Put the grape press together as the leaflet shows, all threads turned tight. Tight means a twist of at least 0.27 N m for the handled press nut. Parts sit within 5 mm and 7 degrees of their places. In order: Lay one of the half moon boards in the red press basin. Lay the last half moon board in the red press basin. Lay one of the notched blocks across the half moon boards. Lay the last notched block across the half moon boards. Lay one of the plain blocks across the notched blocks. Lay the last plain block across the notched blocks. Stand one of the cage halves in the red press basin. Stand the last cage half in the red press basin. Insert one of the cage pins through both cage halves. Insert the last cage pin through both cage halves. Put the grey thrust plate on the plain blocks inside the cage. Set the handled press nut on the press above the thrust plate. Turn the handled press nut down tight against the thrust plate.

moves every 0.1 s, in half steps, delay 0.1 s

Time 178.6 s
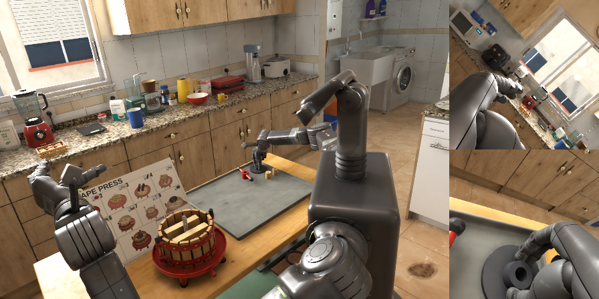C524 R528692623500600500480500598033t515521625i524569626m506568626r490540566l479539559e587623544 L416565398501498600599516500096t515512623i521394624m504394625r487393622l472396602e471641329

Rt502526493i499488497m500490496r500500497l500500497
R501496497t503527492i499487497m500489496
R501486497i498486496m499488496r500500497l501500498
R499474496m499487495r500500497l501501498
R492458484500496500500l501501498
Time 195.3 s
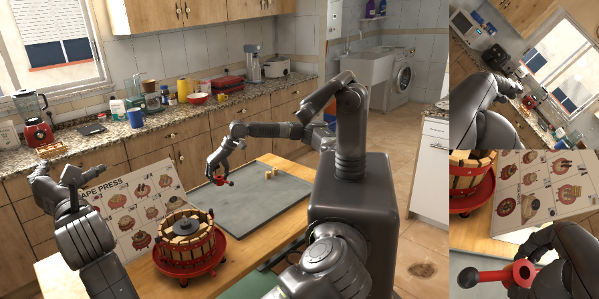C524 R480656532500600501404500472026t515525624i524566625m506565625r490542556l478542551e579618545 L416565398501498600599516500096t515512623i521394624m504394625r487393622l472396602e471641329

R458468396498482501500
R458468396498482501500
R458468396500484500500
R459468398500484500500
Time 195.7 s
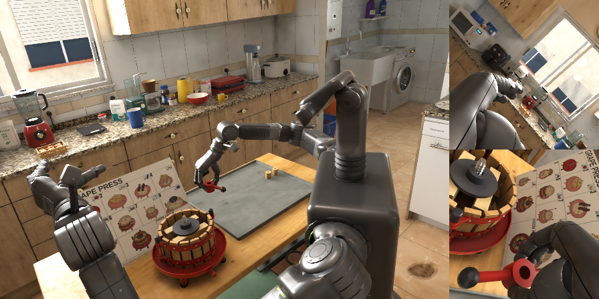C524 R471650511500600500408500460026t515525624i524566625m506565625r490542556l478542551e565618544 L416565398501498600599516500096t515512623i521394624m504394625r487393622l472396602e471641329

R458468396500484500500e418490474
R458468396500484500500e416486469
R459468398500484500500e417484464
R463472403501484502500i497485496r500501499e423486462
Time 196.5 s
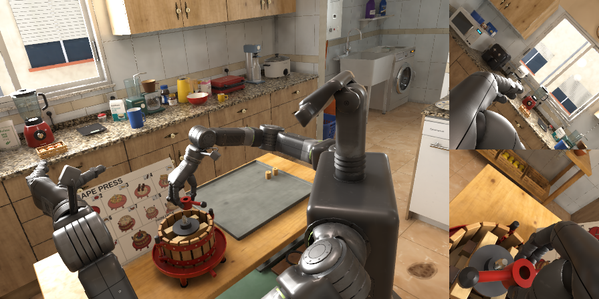C524 R455641472500600500419500442026t515524624i524566626m506565625r490543556l478542551e534614530 L416565398501498600599516500096t515512623i521394624m504394625r487393622l472396602e471641329

R496500484
R502498495
hold
hold
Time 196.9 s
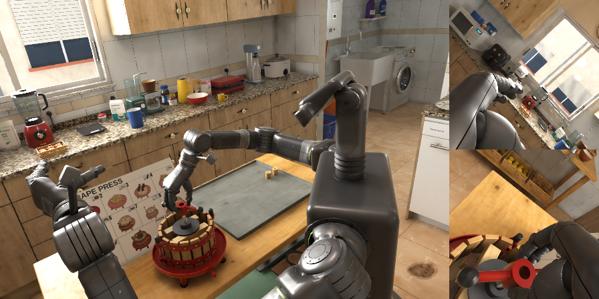C524 R453641467500600501420501439026t515524624i524566626m506565625r490543556l478542551e531614528 L416566398501498600599516500096t515512623i521394624m504394625r487393622l472396602e471641329

R503496501
hold
R503496501
R503498503
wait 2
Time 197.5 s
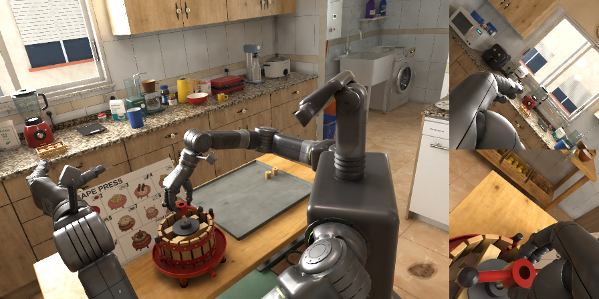C524 R453641467500600500420501440026t515524624i524566626m506565625r490543556l478542551e531614528 L416566398501498600599516500096t515512623i521394624m504394625r487393622l472396602e471641329

hold
R503500501i498485495m500489496
R503506501
R503510501
R503512501
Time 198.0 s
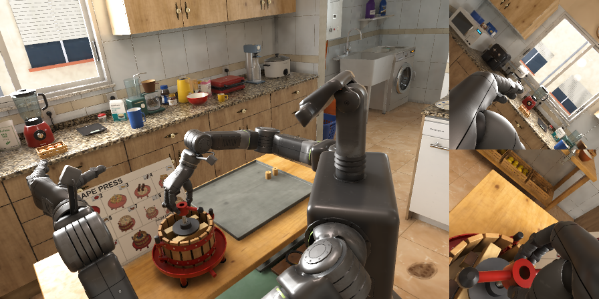C524 R453642467500600500420501440026t515524624i524566626m506565625r490543556l478542551e531615528 L416565398501498600599516500096t515512623i521394624m504394625r487393622l472396602e471641329

R503512501
R503510501
R504506501
R504502501502502499500
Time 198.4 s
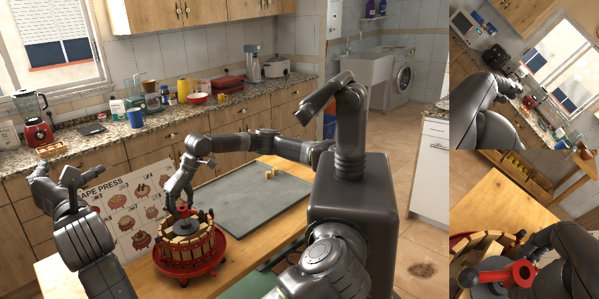C524 R453645468500600500420501440026t515524624i524566626m506565625r490543556l478542551e531617528 L416565398501498600599516500096t515512623i521394624m504394625r487393622l472396602e471641329

R503498501500516500500
R503498501499530498500
R503498501500538500500
R503500501500538500500
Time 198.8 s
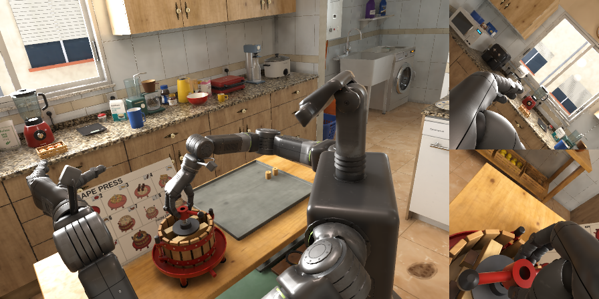C524 R453646468501600500414501448026t514524624i524566626m506565625r490543556l478542551e532616528 L416565398501498600599516500096t515512623i521394624m504394625r487393622l472396602e471641329

R503498501500540500500
R503498501500540500500e492486495
R503498501500540500500
R504498501500538500500
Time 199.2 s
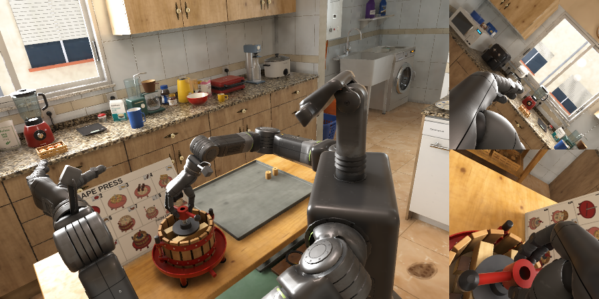C524 R453646468501600500403501474026t514524624i524565626m506565625r490543556l478542551e531615528 L416565398501498600599516500096t515512623i521394624m504394625r487393622l472396602e471641329

R504498501500538500500
R503498501500540500500t505527491i497485495m500490496
R503498501500540500500
R504498501500536500500
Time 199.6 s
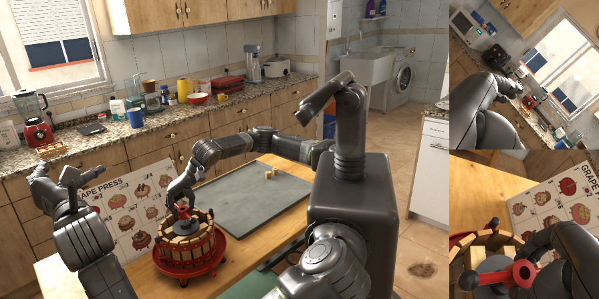C524 R453646468500600500400500501026t514524624i524566626m506565625r490543556l478542551e529613526 L416566398501498600599516500096t515512623i521394624m504394625r487393622l472396602e471641329

R504498499500524500500
R502498499
hold
hold
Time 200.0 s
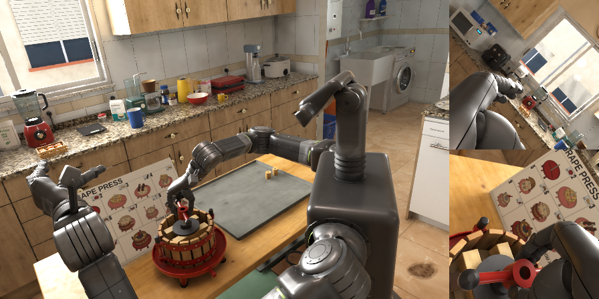C524 R453646468500600500402500519026t514524624i523566626m506565625r490543556l478542551e527613524 L416566398501498600599516500096t515512623i521394624m504394625r487393622l472396602e471641329

R502500499t504520494i498489496m500492497
Rt501507499i499496499m500497499
Rt500499500i500501500m500501500
Rt500499500i500501500
Rt500499500i500502500m500502500
Rt500498500i500502500m500502500
Rt501495500i500506500m500507500r500499501l500499501
Rt501491500i500510500m500513500r500499502l501497503
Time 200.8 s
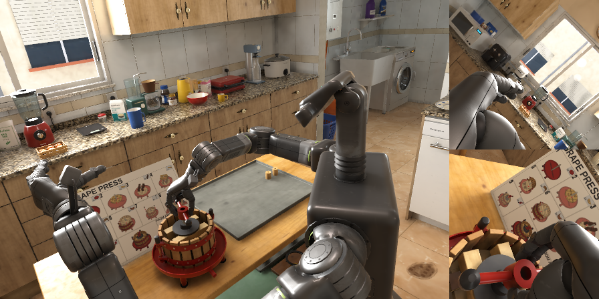C524 R453646467501600500402501518033t514521625i523569626m506569626r490543556l478542551e526613524 L416566398501498600599516500096t515512623i521394624m504394625r487393622l472396602e471641329

Rt501494500m500510500r500499505l500499504
Rt500497500i501505500m500505500r500499504l501498504
Rr500499506l500499506
Rt500501500r500499505
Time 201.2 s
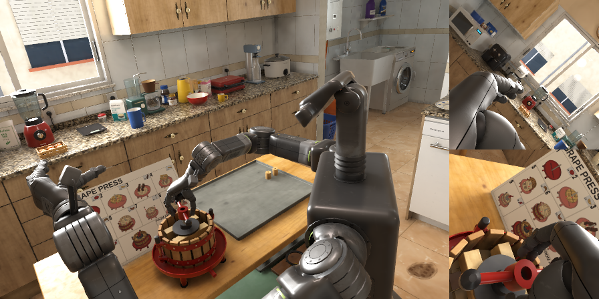C524 R453646467501600500402501518049t515514625i523578626m506579626r490541560l479540555e526613524 L416565398501498600599516500096t515512623i521394624m504394625r487393622l472396602e471641329

R503494503r500499505
R505480502500496500500r500500502
R507462502501492502500r500500501
R519456500501484502500m500499500l501500501e512476510
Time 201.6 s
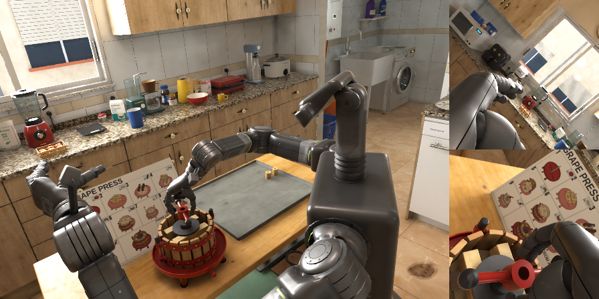C524 R453644468501600500401501517048t515515625i524578626m506579626r490540565l478539559e527612524 L416566398501498600599516500096t515512623i521394624m504394625r487393622l472396602e471641329

R535462496500476500500e521482518
R545474494500474500500e527490522
R545484496500476500500
R537490497500480500500
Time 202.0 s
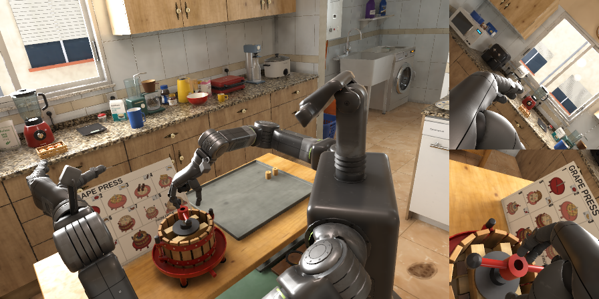C524 R460638467500600500400500501048t515515625i524578626m506578626r490540566l479539560e530609527 L416565398501498600599516500096t515512623i521394624m504394625r487393622l472396602e471641329

R526494497500486500500
R515496499
hold
hold
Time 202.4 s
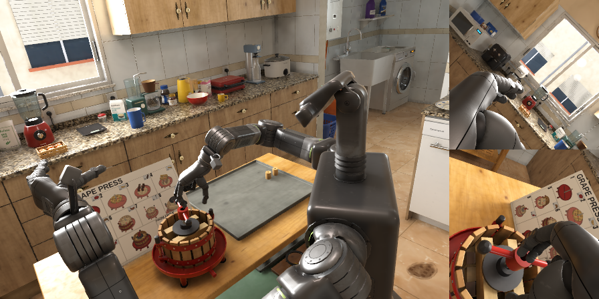C524 R464637466500600501400500493048t515515625i524578626m506578626r490540566l479539560e534609530 L416565398501498600599516500096t515512623i521394624m504394625r487393622l472396602e471641329

hold
Rt516506500i500510500m500505501r500500502
R504498501t542528493i502531495m500518502r500498515l500499504
Rt553551477i503553481m499552493r496523547l496507529
Rt537566461i502551474m498558485r492574548l487541544
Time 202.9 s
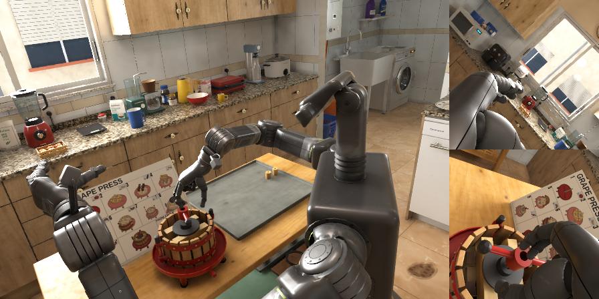C524 R464637466500600501400500493050t544529623i525598624m506590628r491538575l479538563e534609530 L416565398501498600599516500096t515512623i521394624m504394625r487393622l472396602e471641329

Rt504564455i500530481m498547480r491604513l479578524
Rt487542469i500511491m499523485r496582485l482571501
Rt488518487i500505495m500511491r500530486l495545482
Rt497501501i497493507m499499501r501503498l501511492
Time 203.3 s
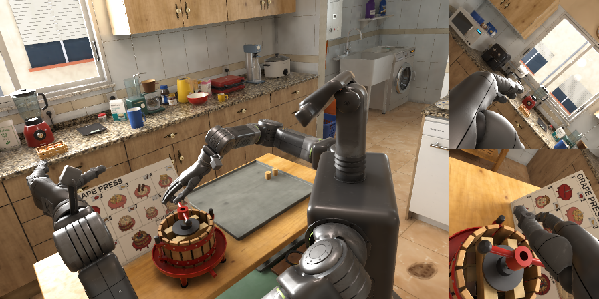C524 R464637466500600501400500493028t563600576i526639602m505647608r482639603l459612595e534609530 L416565398501498600599516500096t515512623i521394624m504394625r487393622l472396602e471641329

R503498501500498500500t496486510i491464523m499464517r501477515l502498502
Rt487472513i491430528m500413506r504428510l506460515
Rt474460507i495421515m502406470r507406475l514427495
Rt468457495i499446503m502436453r506430452l516431469
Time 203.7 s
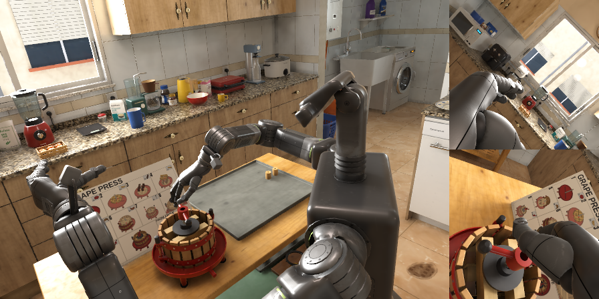C524 R464637466500600501400500492004t555589586i518607623m504608625r484611618l462608598e534609530 L416565398501498600599516500096t515512623i521394624m504394625r487393622l472396602e471641329

Rt475470492i500476497r504472456l506459459
Rt487483495i500493498r501496481l504490474
Rt493494498i500496499m500499494r500499493l504499492
R502502499t497498499i500496499r500500495l502501495
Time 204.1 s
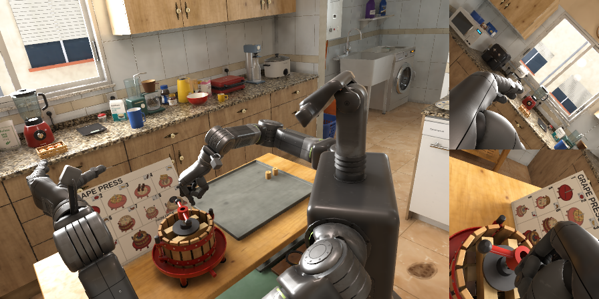C524 R464637466500600501400500492000t524546582i517552626m506544578r490540571l476538565e534609530 L416565398501498600599516500096t515512623i521394624m504394625r487393622l472396602e471641329

R502516499497502499500l501501496
R501534497t499499499
R500542494l500500499
R497540486
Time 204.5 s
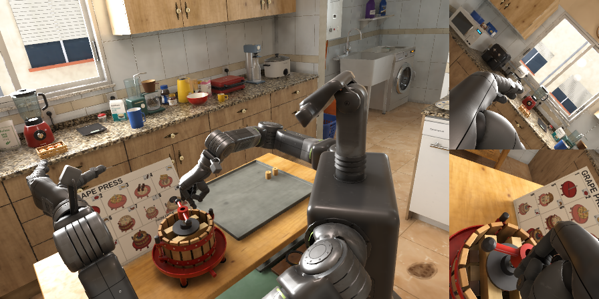C524 R464642466501600500400501493000t522544581i517548625m506544575r490540566l478539560e534611530 L416565398501498600599516500096t515512623i521394624m504394625r487393622l472396602e471641329

R491524476
R483510466
R466500464
R452500468
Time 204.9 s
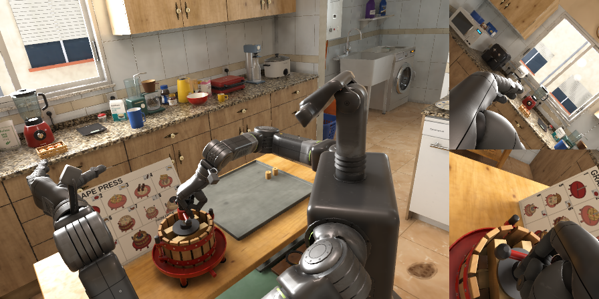C524 R461646460501600499400501493000t522544581i517548625m506544575r490540566l478539559e530614528 L416565398501498600599516500096t515512623i521394624m504394625r487393622l472396602e471641329

R437498484e462492465
R428498507e471492472
R434498536
R451502560
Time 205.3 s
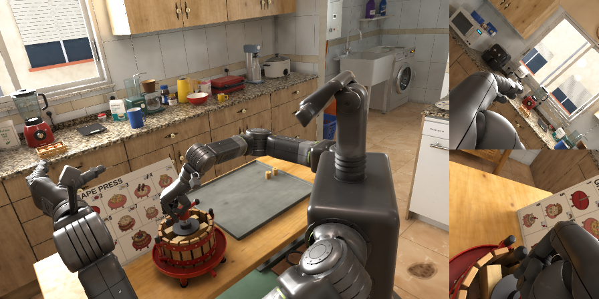C524 R447646458501600500400501493000t522544581i517547624m506544575r490540566l478539559e523613521 L416566398501498600599516500096t515512623i521394624m504394625r487393622l472396602e471641329

R480500575i500502501
R507498578
R538498569
R559500553
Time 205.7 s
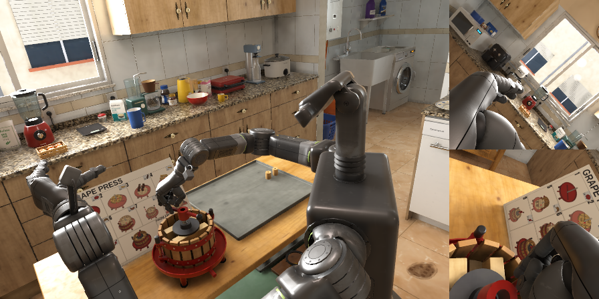C524 R444647473501600499400501493000t522544581i517548625m506544575r490540566l478539559e526614524 L416565398501498600599516500096t515512623i521394624m504394625r487393622l472396602e471641329

R575500524e557500541
R580500497e548496532
R571500466i499500500
R554500444
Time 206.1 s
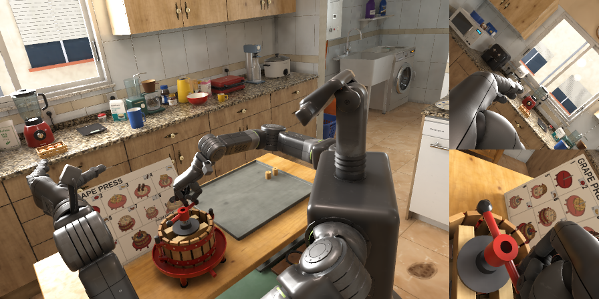C524 R458647476500600499400500493000t522544581i517549625m506544575r490540566l478539559e538615533 L416565398501498600599516500096t515512623i521394624m504394625r487393622l472396602e471640329

R525500427i500499500
R497500422
R468500429
R445500448
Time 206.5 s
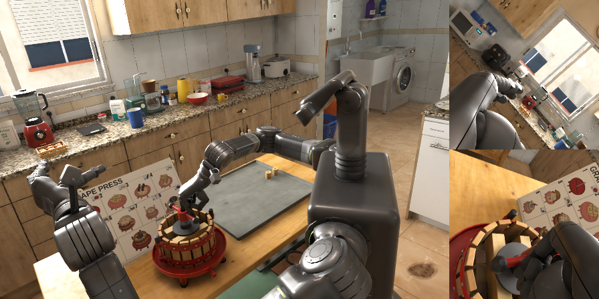C524 R462648462501600499400500493000t522544581i517548624m506544575r490540566l478539559e533615529 L416565398501498600599516500096t515512623i521394624m504394625r487393622l472396602e471641329

R430500476i499500500
R427500505e468494471
R437500538i500501500
R451498560
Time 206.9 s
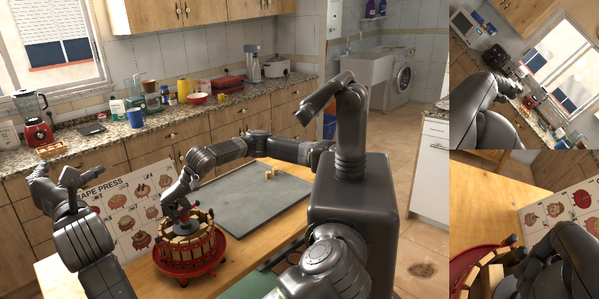C524 R449648457501600500400501493000t522544581i517547624m506544575r490540566l478539559e523614520 L416566398501498600599516500096t515512623i521394624m504394625r487393622l472396602e471641329

R478498576
R507498578i499502501
R538500569
R559500553i499503501
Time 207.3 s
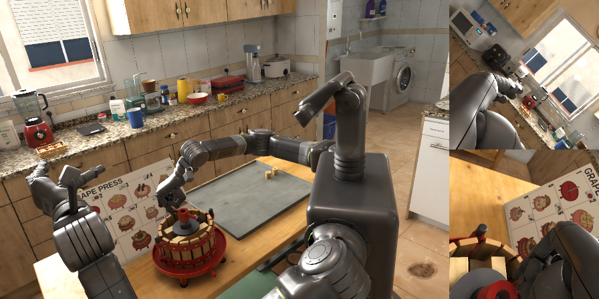C524 R444648473501600499400501493000t522544581i517546624m506544575r490540566l478539559e527615524 L416565398501498600599516500096t515512623i521394624m504394625r487393622l472396602e471641329

R575500524i499502501e557498541
R580500497
R571500466i500499500
R554502442
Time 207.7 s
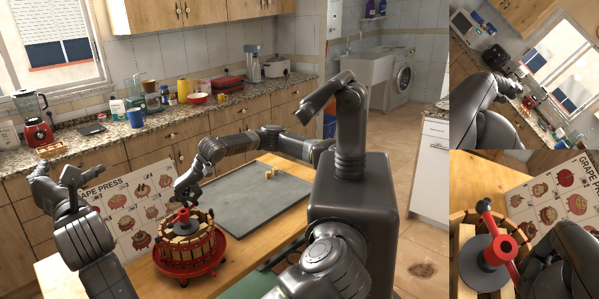C524 R458649477500600500400500493000t522544581i517550625m506544575r490540566l478539559e538615533 L416565398501498600599516500096t515512623i521394624m504394625r487393622l472396602e471640329

R525500427i500499499
R497500422i500498499
R467500431i500498499
R446500449i500499500
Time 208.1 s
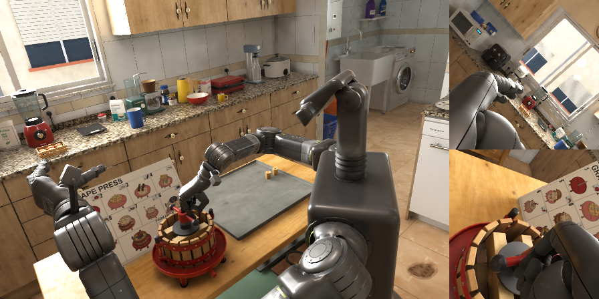C524 R462649462500600500400500493000t522544581i517548624m506544575r490540566l478539559e533616529 L416565398501498600599516500096t515512623i521394624m504394625r487393622l472396602e471641329

R432500476e453494459
R427500503e468492471
R434498536i500499500
R451500558i499500500
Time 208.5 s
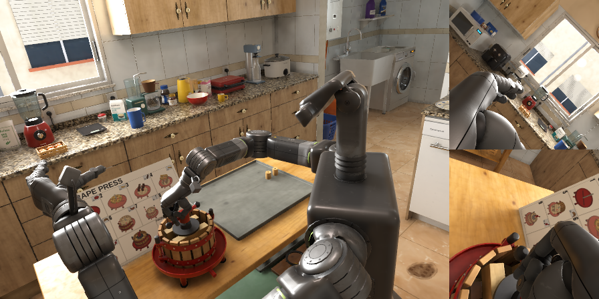C524 R448650458501600500400501493000t522544580i518546624m506544575r490540566l478539559e523615521 L416566398501498600599516500096t515512623i521394624m504394625r487393622l472396602e471641329

R475498566i499502501
R495498557i499503501
R504498535i499503501
Ri499503501
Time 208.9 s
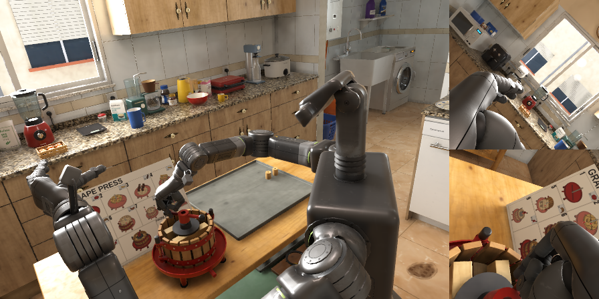C524 R442650469501600499400501493000t522544580i517547624m506544575r490540566l478539559e525615523 L416565398501498600599516500096t515512623i521394624m504394625r487393622l472396602e471641329

R503498501
hold
R504498505i500499500
R513498519
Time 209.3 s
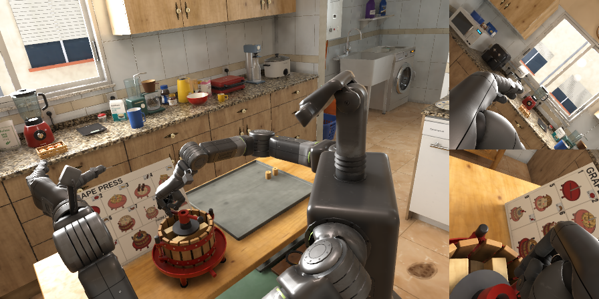C524 R442650471501600499400501493000t522544580i517549625m506544575r490540566l478539559e526616524 L416565398501498600599516500096t515512623i521394624m504394625r487393622l472396602e471641329

R527498535
R548498540501500502500i500498499
R567500531
R577500508
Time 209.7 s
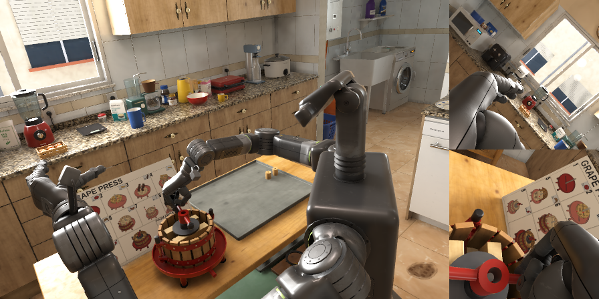C524 R449650477500600500400500493000t522544580i517550625m506544575r490540566l478539559e531616528 L416566398501498600599516500096t515512623i521394624m504394625r487393622l472396602e471641329

R576500481i501495499e533496522
R560498455i501496499
R540498434i501495499
R513500423i500497499
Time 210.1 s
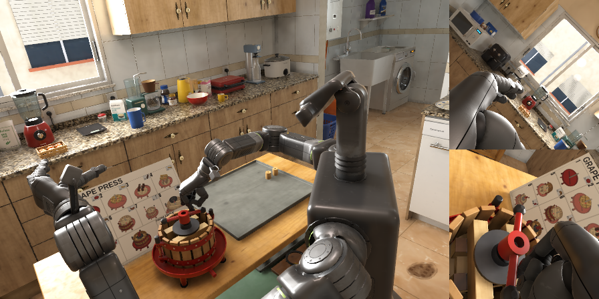C524 R462650472499600500400499493000t522544580i517548624m506544575r490540566l478539559e539616533 L416565398501498600599516500096t515512623i521394624m504394625r487393622l472396602e471641329

R486502424i500499500
R457502439
R438500458i500502501
R428498488i500502500
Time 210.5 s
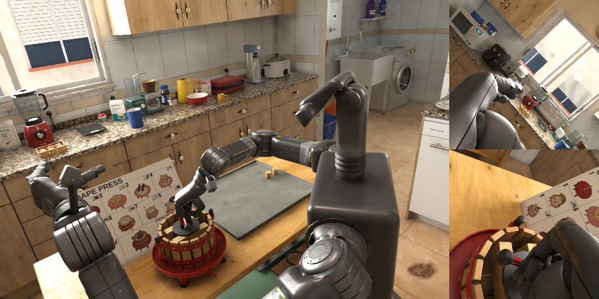C524 R458651458500600500400500493000t522544581i518545623m506544575r490540566l478539559e529617526 L416565398501498600599516500096t515512623i521394624m504394625r487393622l472396602e471641329

R430498517i499502501e477492478
R442500546
R460500566i499501501
R489500576i500501500
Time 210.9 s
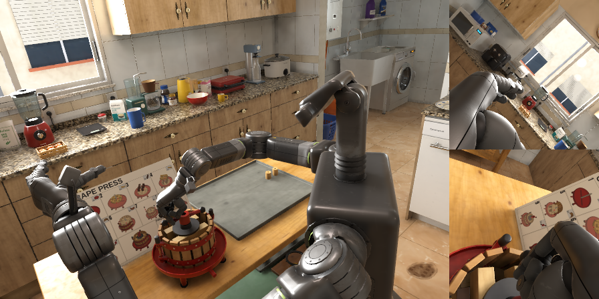C524 R444651463500600500400500493000t522544581i517546624m506544575r490540566l478539559e523616520 L416566398501498600599516500096t515512623i521394624m504394625r487393622l472396602e471640329

R516498575i499503501
R545498565
R563500545
R576500517i499502500
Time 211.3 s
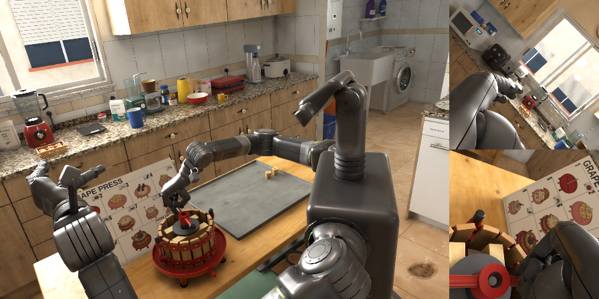C524 R448651476500600500400500493000t522544581i517549625m506544575r490540566l478539559e531617527 L416565398501498600599516500096t515512623i521394624m504394625r487393622l472396602e471641329

R577500489
R567500461i500499500e517494511
R549500442i500501500
R527500439
